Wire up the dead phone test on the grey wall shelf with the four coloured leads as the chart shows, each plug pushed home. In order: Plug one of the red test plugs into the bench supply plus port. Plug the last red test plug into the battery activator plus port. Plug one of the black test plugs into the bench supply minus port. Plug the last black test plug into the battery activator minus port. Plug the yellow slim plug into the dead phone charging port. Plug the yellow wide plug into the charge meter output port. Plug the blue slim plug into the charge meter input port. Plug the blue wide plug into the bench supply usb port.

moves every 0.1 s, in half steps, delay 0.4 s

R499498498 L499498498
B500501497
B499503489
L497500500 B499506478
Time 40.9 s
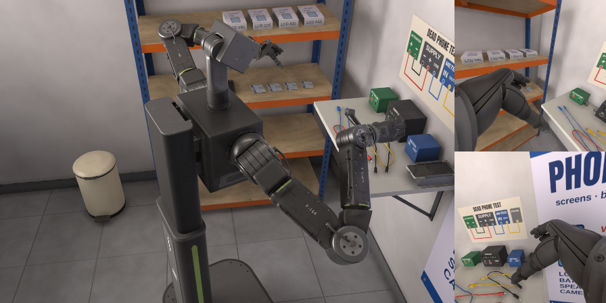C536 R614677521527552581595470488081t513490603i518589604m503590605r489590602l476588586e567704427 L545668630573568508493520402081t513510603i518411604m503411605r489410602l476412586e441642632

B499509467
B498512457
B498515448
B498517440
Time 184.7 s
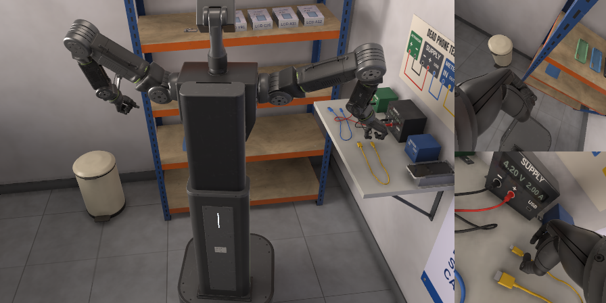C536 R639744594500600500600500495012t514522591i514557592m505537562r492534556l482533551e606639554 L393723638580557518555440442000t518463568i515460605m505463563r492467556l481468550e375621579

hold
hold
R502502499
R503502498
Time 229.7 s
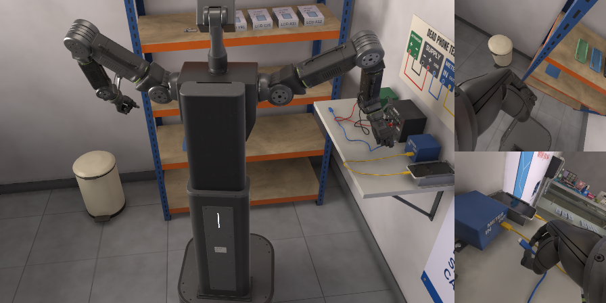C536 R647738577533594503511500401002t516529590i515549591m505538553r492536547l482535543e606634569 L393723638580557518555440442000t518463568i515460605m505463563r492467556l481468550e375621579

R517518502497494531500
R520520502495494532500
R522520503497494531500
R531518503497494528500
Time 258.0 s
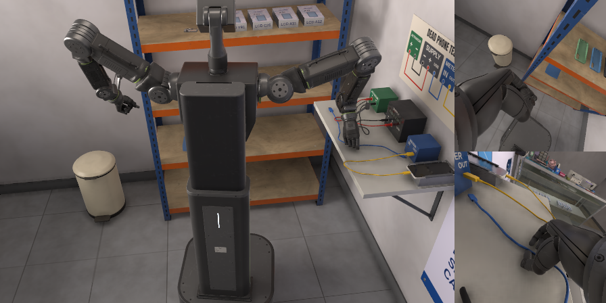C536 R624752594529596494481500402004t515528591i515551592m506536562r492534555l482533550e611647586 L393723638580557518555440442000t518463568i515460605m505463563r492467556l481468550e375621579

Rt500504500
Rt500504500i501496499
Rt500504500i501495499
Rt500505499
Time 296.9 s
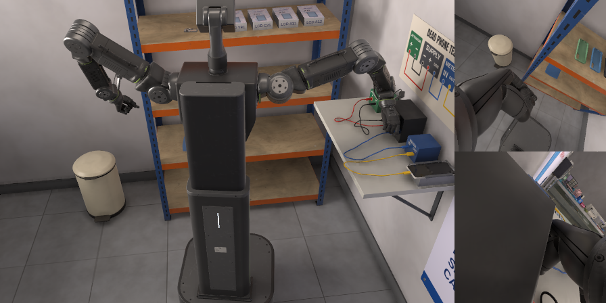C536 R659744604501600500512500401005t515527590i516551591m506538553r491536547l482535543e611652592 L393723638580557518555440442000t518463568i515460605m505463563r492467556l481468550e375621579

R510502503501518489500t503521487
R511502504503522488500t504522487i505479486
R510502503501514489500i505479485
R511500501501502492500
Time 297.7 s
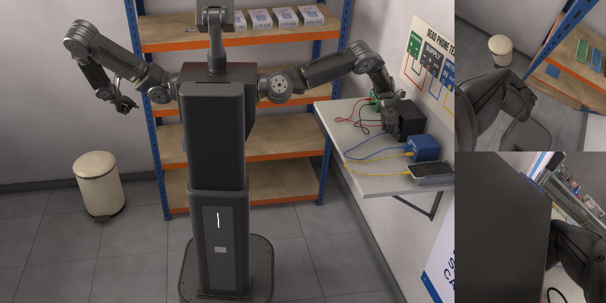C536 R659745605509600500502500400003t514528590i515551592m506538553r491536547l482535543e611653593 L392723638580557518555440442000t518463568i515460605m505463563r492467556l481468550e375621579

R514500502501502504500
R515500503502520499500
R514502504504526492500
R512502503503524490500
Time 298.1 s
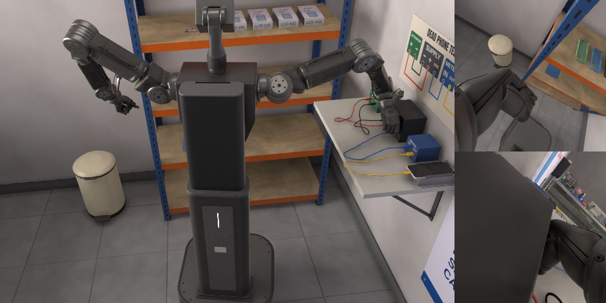C536 R660744604507600500513499401003t513528590i515551592m506538553r491536547l482535543e610651593 L392723638580557518555440442000t518463568i515460605m505463563r492467556l481468550e375621579

R511500501502506496500
R512498498500490503500
R512498498499486506500
hold
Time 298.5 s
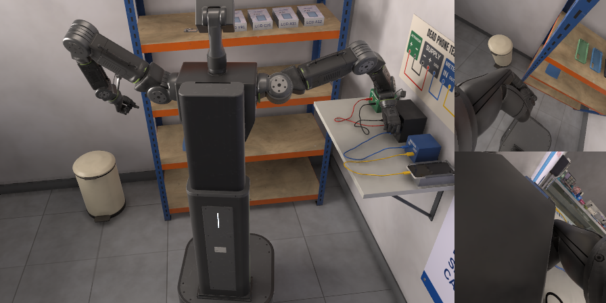C536 R660744605506600500507499400003t513529590i515551592m506538553r491536547l482535543e611653593 L392723638580557518555440442000t518463568i515460605m505463563r492467556l481468550e375621579

hold
hold
hold
R507502502503500490500t508521487i506478483
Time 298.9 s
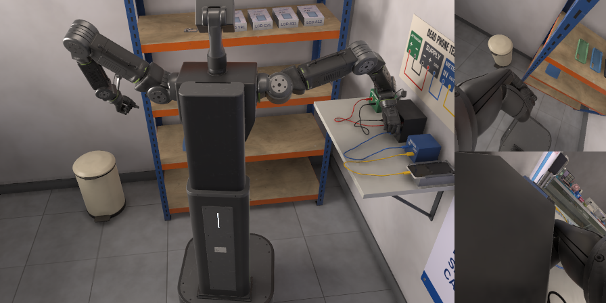C536 R661744605507600500507499400003t512529590i515551592m506538553r491536547l482535543e611653593 L392723638580557518555440442000t518463568i515460605m505463563r492467556l481468550e375621579

R507504502503500482500t508522486i506478482
R507504505503500478500
R507502505503500478500
R509502505502500480500
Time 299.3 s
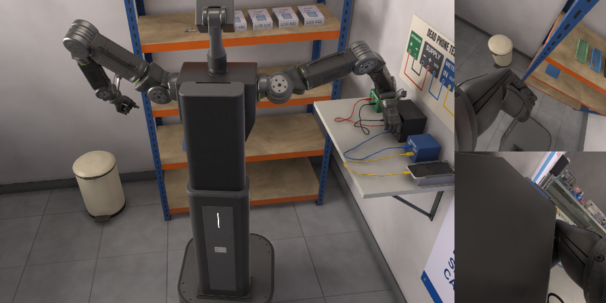C536 R661744604506600500508499400003t512529590i515551592m506538553r491536547l482535543e611653593 L392723638580557518555440442000t518463568i515460605m505463563r492467556l481468550e375621579

R509502505503498485500
R510500503503496490500
R510500500
R512498498502494499500
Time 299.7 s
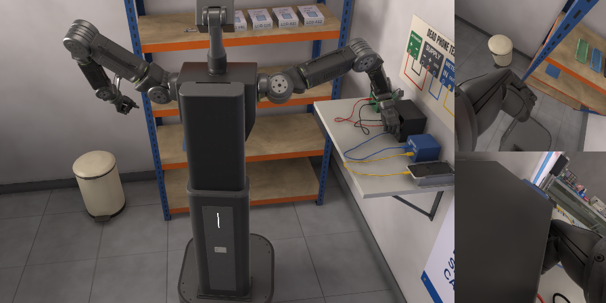C536 R662745605518598501508499400003t514529590i515550591m506538553r491536547l482535543e610651594 L392723638580557518555440442000t518463568i515460605m505463563r492467556l481468550e375621579

R513498497500494500500
R512498498500494500500
hold
R507498502500500500500
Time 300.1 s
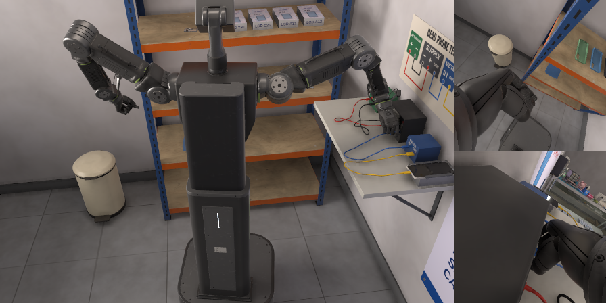C536 R662745605525597502509500400003t514529590i515550591m506538553r491536547l482535543e609649596 L392723638580557518555440442000t518463568i515460605m505463563r492467556l481468550e375621579

R505498503500504500500
hold
hold
hold
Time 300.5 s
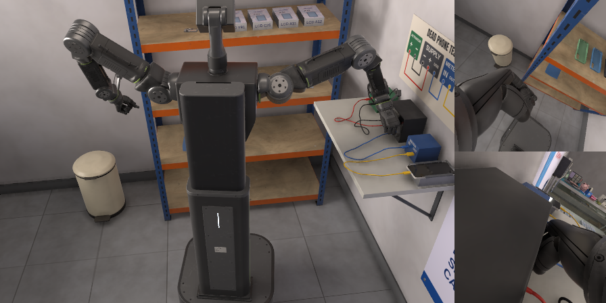C536 R663745605525597503512500401003t515529590i515550591m506538553r491536547l482535543e609649595 L392723638580557518555440442000t518463568i515460605m505463563r492467556l481468550e375621579

R503498500t504518490i504482488
R500498500t501506497i501493497
R499498498t500499500i500500501
R499496498t500499500i500501500
R493484498t500498500i500501500
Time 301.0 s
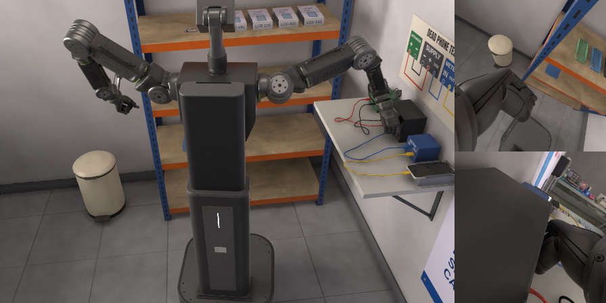C536 R663745605525597503510500401003t515529590i515550591m506538553r491536547l482535543e609649595 L392723638580557518555440442000t518463568i515460605m505463563r492467556l481468550e375621579

R485470497499500498500t500498500i500501499
R465460495499500496500t500495500i500505499m500500501r500499501l500499501
R446456490499500493500t500495500i499506499m500499505r500498503l500500502
R432450488503500490500i499505500m500500505r500499505l500499503
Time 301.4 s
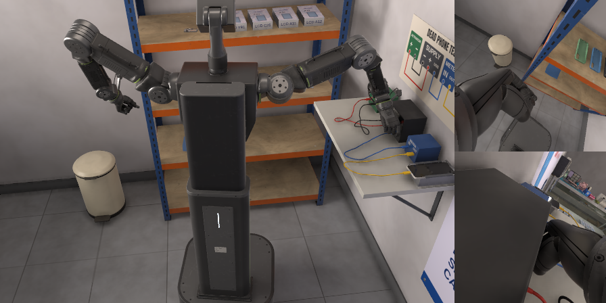C536 R663745605525597503510500401006t514527591i515552592m506538553r491536547l482535543e609649595 L393723638580557518555440442000t518463568i515460605m505463563r492467556l481468550e375621579

R425444486504500486500t500498500m500500505r500499504l501498503
R421434484505500481500m500500505l501498504e447412501
R419426485505502478500r500500502l500500503e450416476
R418420486506502475500e459426448
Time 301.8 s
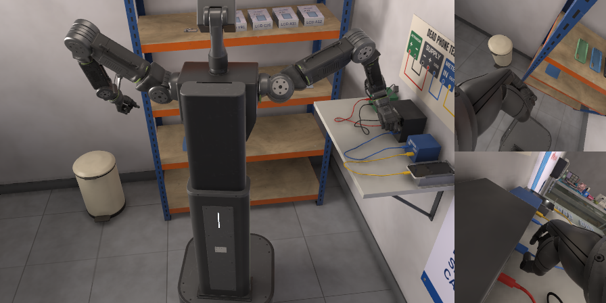C536 R658739604527596503511500401012t514523590i515556591m506537554r491535548l482535544e606641596 L393723638580557518555440442000t518463568i515460605m505463563r492467556l481468550e375621579

R420420487507502474500m499500501r500500502l500500502e470440427
R426426487507500474500e479454422
R437436489507500477500m500500501r500500502e485468427
R454452493505500483500e487478449
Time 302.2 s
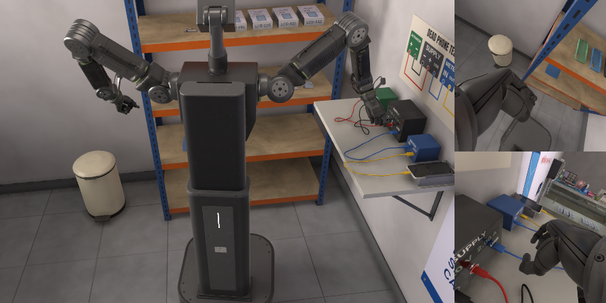C536 R645728603537593505511501401014t514521590i514558591m506537561r491534552l482533548e598626595 L393723639580557518555440442000t518463568i515460605m505463563r492467556l481468550e375621579

R469468497504500489500
R483482498
R492492499500500497500
hold
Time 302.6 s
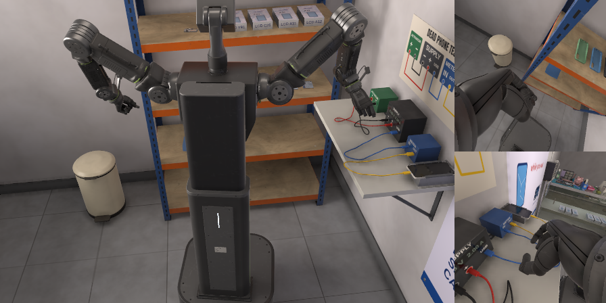C536 R632715601551586509511504401014t514521590i514558591m505537562r491534554l482533550e593617583 L393723638580557518555440442000t518463568i515460605m505463563r492467556l481468550e375621579

hold
hold
hold
hold
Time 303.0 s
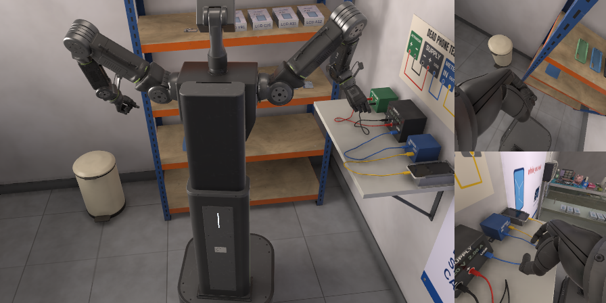C536 R628711601555583511512505401014t514521590i514558591m506537562r491534555l482533550e591614579 L393723638580557518555440442000t518463568i515460605m505463563r492467556l481468550e375621579

hold
hold
hold
hold
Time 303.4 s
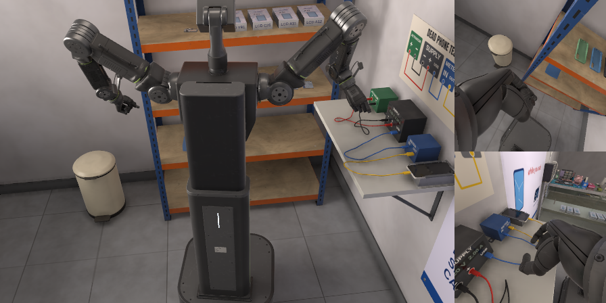C536 R628711601555583511512505401014t514521590i514558591m506537562r491534555l482533550e591614579 L393723638580557518555440442000t518463568i515460605m505463563r492467556l481468550e375621579

hold
hold
hold
hold
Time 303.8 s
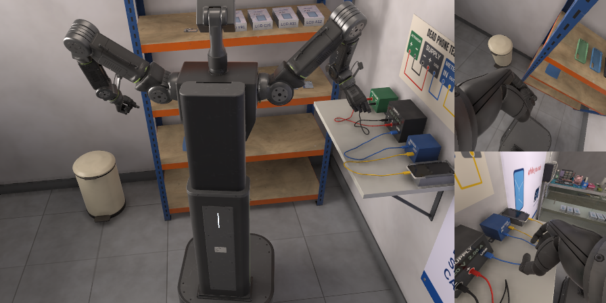C536 R628711601555583511512505401014t514521590i514558591m506537562r491534555l482533550e591614579 L393723638580557518555440442000t518463568i515460605m505463563r492467556l481468550e375621579

done
